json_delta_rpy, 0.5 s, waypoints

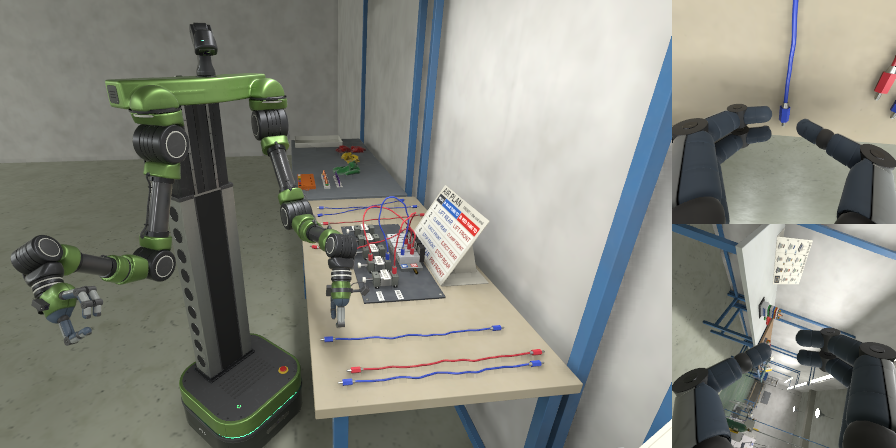R 403 -612 281, 97 18 -16, 8 42 91, 24, tips 0 -21 130, 12 20 130, -12 20 131. L 646 -70 68, -7 -2 -100, 69 -72 -3, 24, tips 0 21 129, 12 -20 130, -12 -20 130. Base. Camera 1221 -803 804, -57 72 -40, 78 62 0

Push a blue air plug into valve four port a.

{"right": {"position": {"x": 0.3, "y": -0.1, "z": -0.3}, "thumb": {"thumb_x": 0.0, "thumb_y": -0.4, "thumb_z": -0.6}, "index": {"index_x": 0.0, "index_y": 0.1, "index_z": -0.1}, "middle": {"middle_x": 0.0, "middle_y": 0.3, "middle_z": -0.3}}, "left": {"position": {"x": 3.5, "y": -0.1, "z": -52.7}, "rotation": {"roll": 0.0, "pitch": -0.5, "yaw": 0.5}, "grip": 0.12, "thumb": {"thumb_x": 0.0, "thumb_y": -5.9, "thumb_z": -1.8}, "index": {"index_x": 0.0, "index_y": 3.6, "index_z": 0.0}, "middle": {"middle_x": 0.0, "middle_y": 4.5, "middle_z": -0.5}}, "base": {"forward": -0.1, "left": 0.1, "turn_left": 0.0}}
